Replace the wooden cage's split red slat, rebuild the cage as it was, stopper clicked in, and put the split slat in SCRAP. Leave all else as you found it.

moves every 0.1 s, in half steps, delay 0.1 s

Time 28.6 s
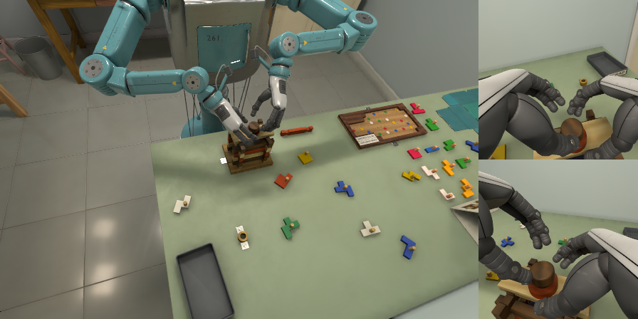C558 R524645365564574521531500405063t515508625i524586626m506586625e414621386 L532636367455586476453500588049t515485624i524421625m506421625e607595434

R504514501 L496522499
R509520502500498500500 L491528498
R509520502t500501500i500498500m500497500 L491528498t500497500i500503500m500503500
R507516501500498500500t500503500i500496500m500495500 L493524499t500495500i500505500m500505500
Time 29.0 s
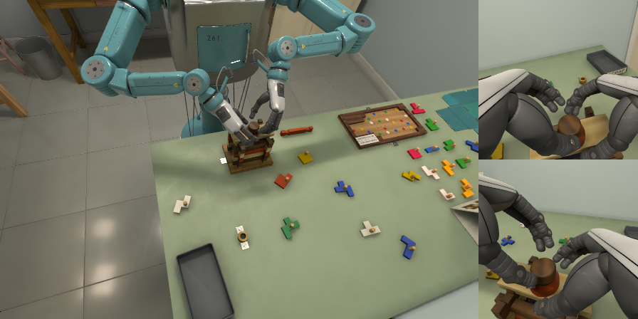C558 R525647365564574521532500405063t515508625i524586626m506586625e414623387 L531639367455586476453500588049t515485624i524421625m506421625e606598434

R504512501i500496500m500495500 L497518500i500505500m500505500
Rt500503500i500496500m500495500 Lt500496500i500505500m500505500
Rt500503500i500495500m500495500 Lt500496500i500505500m500505500
Rt500503500i500495500m500495500 L498500499t500496500i500505500m500505500
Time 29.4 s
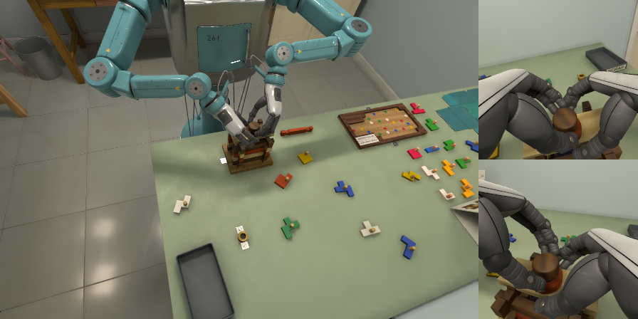C558 R526650366563574522533500405055t515510625i524581626m506581625e415624387 L530643367455586476453500588039t515481624i524427625m506427625e605600433

Rt500504500i500495500m500495500 Lt500496500i500505500m500505500
Ri500494500m500495500 Lt500496500i500505500m500505500
Rt500504500i500494500m500495500 Lt500501500i500505500m500501500
Rt500500499i500494500m501500500 Lt500493499i499503499m500503499
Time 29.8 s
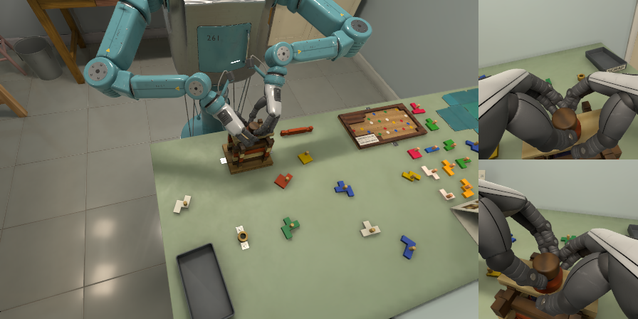C558 R526650366563574522532500405046t515514625i524575626m506575626e415624387 L530643367455586476453500588030t515478625i524432626m506432626e605600433

R500502500t500508499i499496499m500497499 Lt502477494i498509497m500510496
R500510500t501524495i499490497m500490496 Lt504463486i498515494m499516493
R500518500t503538490i498483495m499483494 Lt504460484i498518494m499518492
R500524500t503540487i498481494m499481493 L500494500t504461484i497519494m499519492
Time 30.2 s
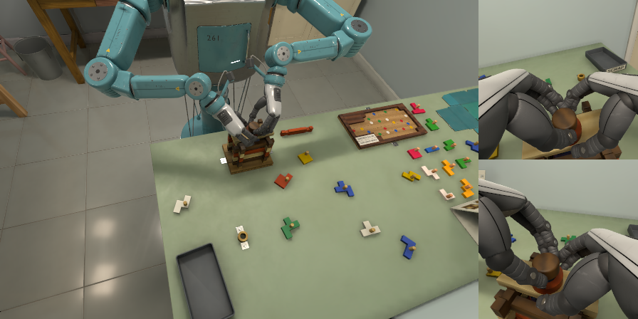C558 R526650366564574521533499405042t515515624i524573625m506573625e415624387 L530643367455586476453500588027t515476624i524434625m507433625e605600433

R500530500t503541487i497479494m499480493 L501488498
R500532500 L501482498i497519493m499520491
R499532502m499481494 L501478498t505462484i498520493
R500532500 L501478498
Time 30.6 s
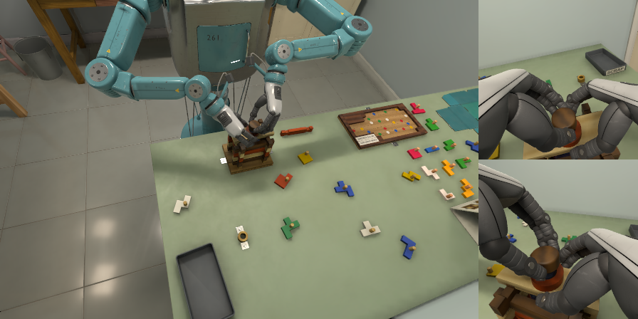C558 R526652365565573521533498406041t517516624i524572625m507572624e415625388 L529641367455586475453500588026t515475624i523434625m506433625e605599433

R500532500 L501478498e501480498
R499532502 L501478498
L500480497
L501480496
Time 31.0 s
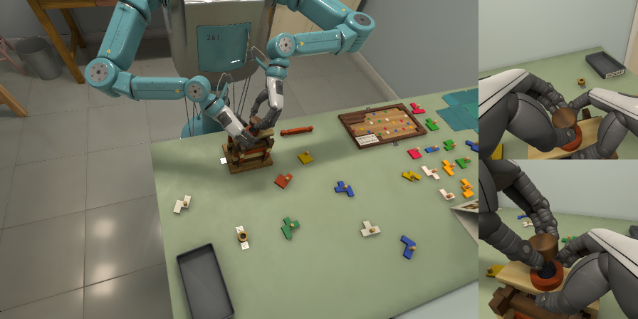C558 R526652365565573521533497406041t518516624i524572625m507571624e415626388 L529636367455586475453500588026t515475624i525434625m507433625e606596433

R499528502 L501482496
R499518502 L503482497
R499508502t501532491i499485496m499486496 L507486495500502500500
R500498500t500511499i500495499m500495499 L519494487
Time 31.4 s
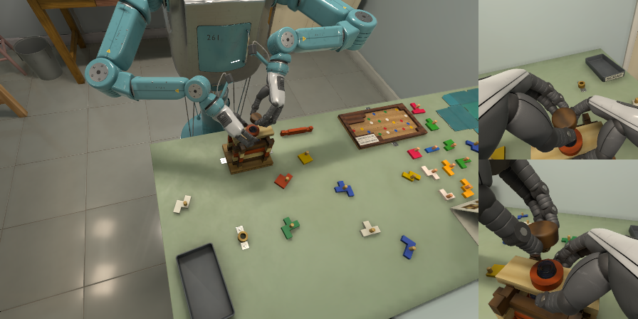C558 R526652365565574521533498406041t518516624i524572625m507571624e415626388 L530632367455586475453500588026t515475624i525434625m507433625e606594433

R500492500t500499500i500501500m500500499 L534506479500504500500
R500490500t500499500m500501500 L551522470500506500500
R500490500t501499500i499502500m500501500 L564536462500508500500e527508530
R498490499t501499500i500502500m500502500 L573546457500508500500
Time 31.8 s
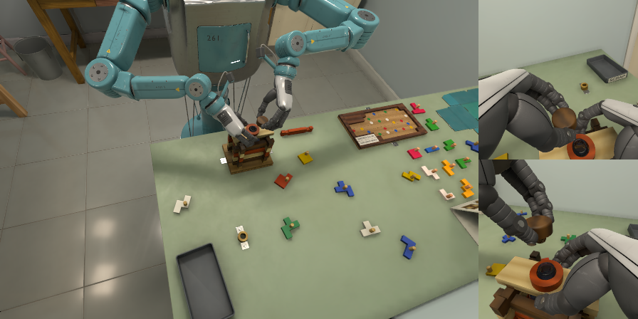C558 R526651366563574521533500405045t517513625i524573625m508573624e415625388 L536633363454586477455500589026t515475624i525434625m507433625e609594436

R498488499499500504500t500496500i500505500m500504500 L577552455498508499500
R499488502496500515500t499493499i500510500m499511500 L577556455500508500500t506462484
R505494504492500525500t498490499i500514500m499516501e529472478 L576558457500508500500
R507496504490500531500t498487500i500517500m499518501 L573560457500506500500
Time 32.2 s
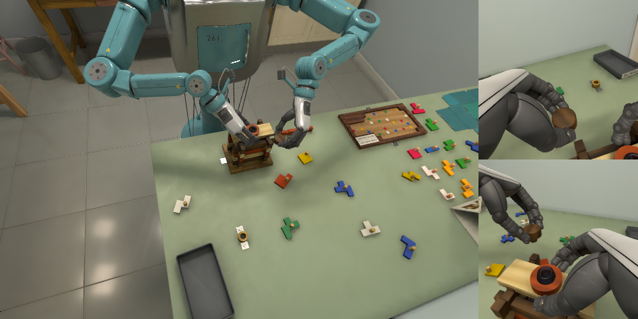C558 R526648366560577520532500405054t517509625i524579625m507578624e416623386 L551643354453586480461500592026t515475624i525434625m507433625e613598441

R509498505489500535500t499485500i500518500m500518501 L572562456498506499500
R509500508489500538500t499488499i500512500m500514500 L569566459498508499500
R510500506486500538500 L568568460499508502500
R510500506486502538500i500503500 L564572462500506500500
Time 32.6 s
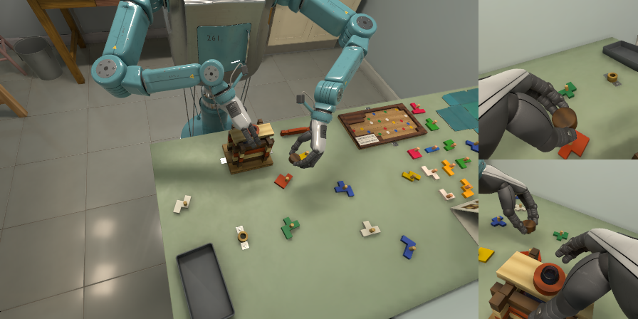C558 R527648366540591514532500405093t516493624i524601625m507601626e426617381 L566656345452586482466500594026t516475624i525434625m507433625e612602442

R510500506486500538500t500499500 L559572464498506499500
R510502506487500537500e566466490 L547570472
R510504506489500535500e563468493 L537562479498504499500
R506502505492502528500 L520546488
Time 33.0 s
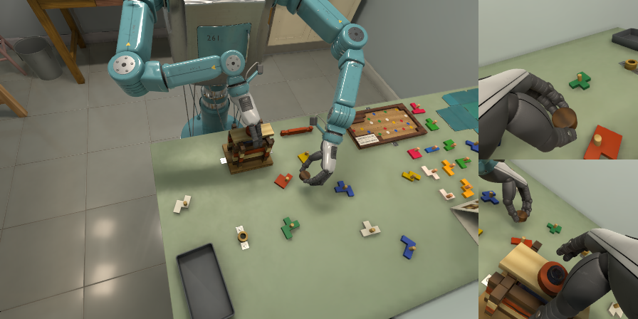C558 R528649367514599505532500405096t515490623i524604625m507604625e440610378 L578671338451586484470500595026t516475624i525434625m507433625e607609437

R505502504494500519500 L510532495
L501514498
hold
L500500500
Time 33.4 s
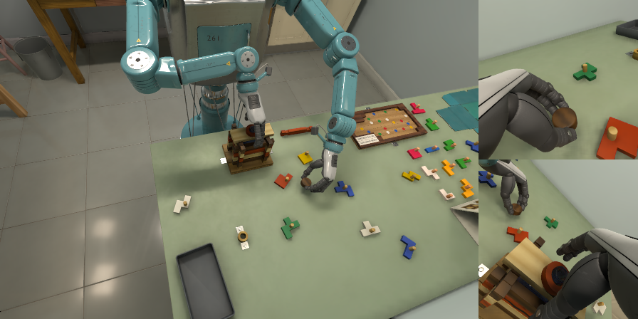C558 R528649368500600500532500405096t515490624i524604625m507604625e448607378 L581678337451586485471501596026t516475624i525434625m507433625e603615436

hold
hold
R500510500500502500500 L500504500t504467488i496517494m499516494
R499520502 L498510499501500498500t504472490i497514495m499513495
R499528502 L498516499t503475492i498513496m499512496
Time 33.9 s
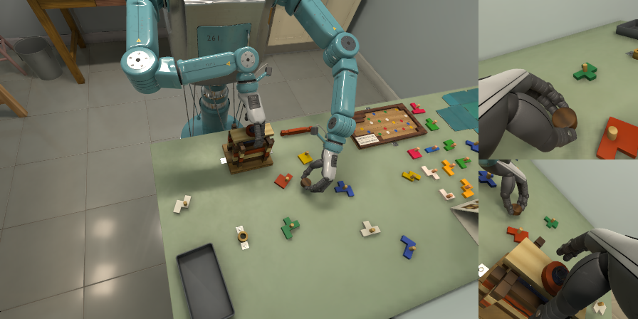C558 R528650368500600500532500405096t515490624i524604625m507604625e448607378 L581678337451586485471501596026t516475624i524434625m507433625e603615436

R500530500t500506501i500497500m500497500 L500516500501498498500t503478493i498512496m499511496
R500526500t500508501i500495500m500494500 L500514500501498498500t502480495i498511497m500510497
R500518500i500495500 L498510499t501485497i499508498m500507498
Rt500505500i500495500m500494500 Lt500495499i500503499m500502499
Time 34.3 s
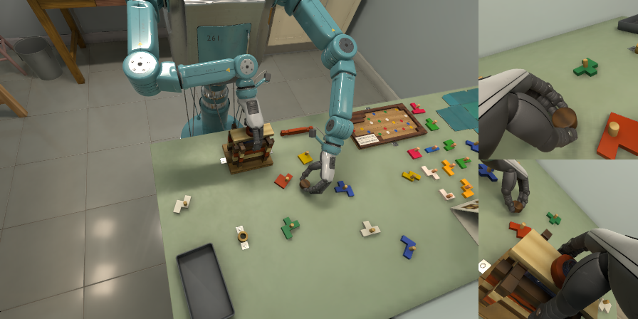C558 R528656368500600500531500405090t515495624i524600625m507601625e448611379 L581681337452587485470500596027t517476624i524433625m506433625e602616435

Rt500504500i500494500m500494500 L500502500t500500499i501500500m500499500
R500500500t500504500i500495500m500495500 L502502501t500500499i500499500m500498500
Rt500504500i501500500m500495500 Lt500501500i500498500m500498500
Rt500504500i500501500m500501500 Lt500501500i500497500m500497500
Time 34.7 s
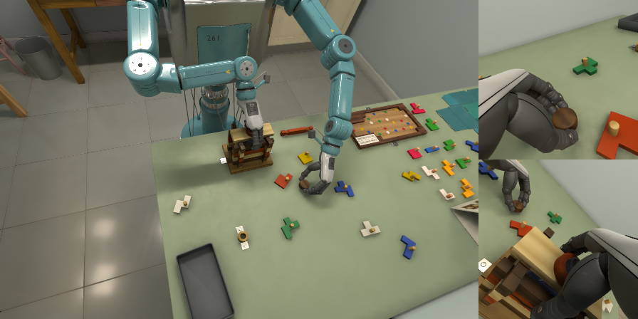C558 R528657368500600500531500405078t515501625i524594625m507595625e448611379 L581682336452587485470500596031t517478624i525432625m506432625e601616435

Rt500504500m500501500 Lt500505500i500494500m500495500
Rt499500500i500498500m500499500 Lt499508500i500490500m500490500
Rt500504500i500496500m500495500 Lt499506500m500492500
Rt500509500i500493501m500492500
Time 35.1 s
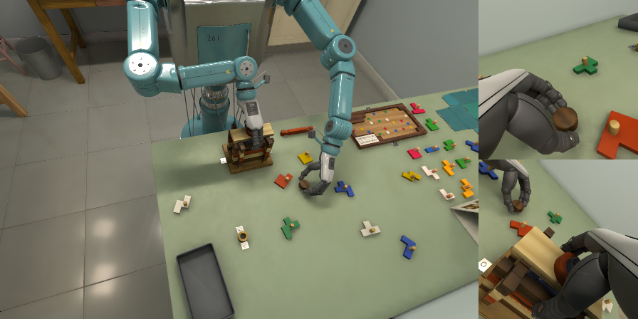C558 R528657368500600500531500405076t515504624i524595625m507595625e448611379 L581682337452587485470500596041t516482624i524426626m506426626e601616435

Rt501516500i499491501m500490500
hold
Rt501516500i499491501m500490500
Lt499500500
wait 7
L500494500
Rt500516499 L500488500
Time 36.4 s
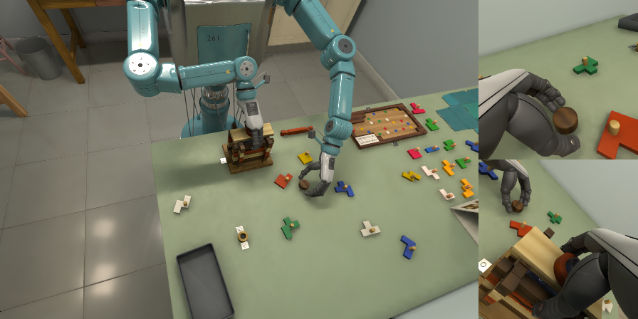C558 R528657368500600500531500405073t516505625i524593626m507593625e448611379 L581682337452587485470500596049t515486624i524421625m506421626e601616435

Ri500491500 L500476500e510478501
R500498500 L499464502500502500500t500497500i499503500m500503500e514470502
R500488500 L492452504t500495500i499505500m500505500
R502474501m499490499 L484450510501504496500t500495500i500505500m500505500
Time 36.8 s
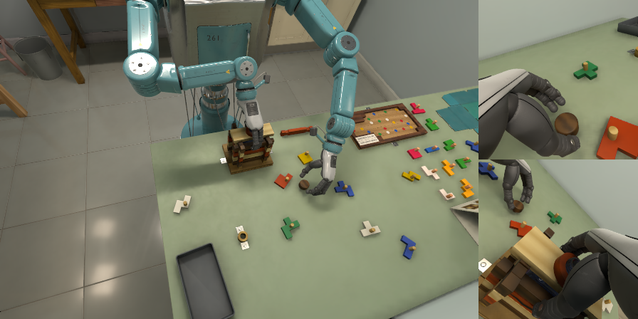C558 R528657368500600500531500405073t515505624i524593625m507593625e448611379 L581678337452587485471500596048t515485624i524421625m506422626e603613435

R502446501m499491499 L471444515499508492500t500499500i500501500m500501500
R499426502e505458491 L462442520499510489500t500496499i500502499m500502499
R498418499t501517500e503452490 L452444525499512486500t500499500i500502500m500501500
R497422495500498500500 L449448530499514486500t500497500i500502500m500502500
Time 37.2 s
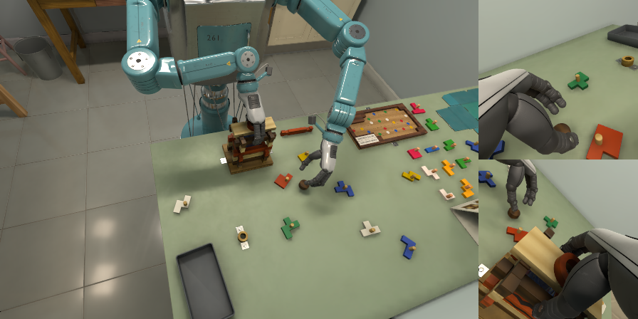C558 R528647368500600500531500405073t515504624i524592625m506592625e448606378 L576666339456589487475502597040t515481624i524426625m506426625e608604437

R490436484500490500500 L443452533500514484500t501492499i500505500m500505499
R482450469500482500500i499493501 L442452532500514484500t500499500i500501500m500501500
R470468451500472500500 L439454532499516483500t500502500i500499500m500499500
R464486438500466500500 L438456534499516483500
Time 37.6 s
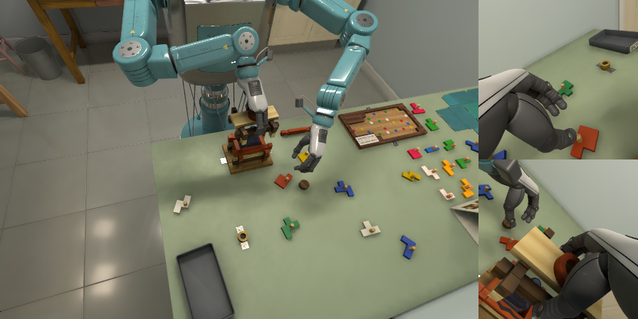C558 R526634365500600500538500407073t515504624i524592625m506592625e445599376 L565656346466593490485505599030t516475624i524430625m506430625e610597438

R460502430500462500500 L438460534499516483500e493466489
R459516431500462500500i500492500 L435462534499516483500
R459530431500460500500 L436464535500516482500
R459542431498460499500t500517499 L435466537500518482500
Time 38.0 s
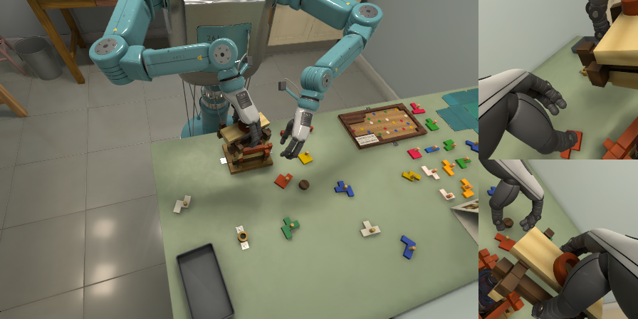C558 R518634351500600500560500420073t516504624i523592625m506592625e432599376 L552648353477597492497508600036t515479624i524427625m506427625e610590436

R459554431498460499500 L435468537499518483500
R460566432500462500500 L436470535499516483500
R462580436499466502500t500517500i500492501e488526508 L442474532500514484500
R467590443497468500500e499530507 L448480527500514484500
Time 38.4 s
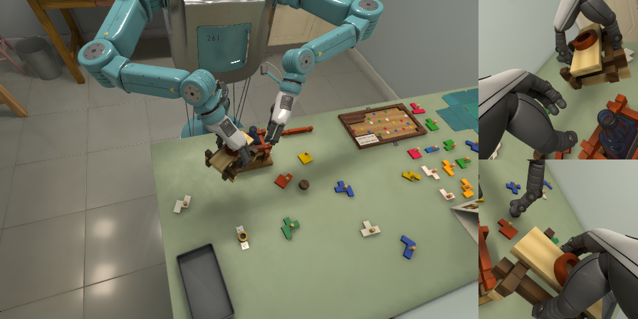C558 R510645337500600501580500440073t515504624i524592625m506592625e424605378 L539641360489599493510508599037t515479624i524427625m506427625e605585432

R473598454497474500500 L457488523500512487500
R479602466500480500500 L466494518499508492500
R487596478500486500500 L478500513500504494500
R493582486499492502500 L488502508500504497500
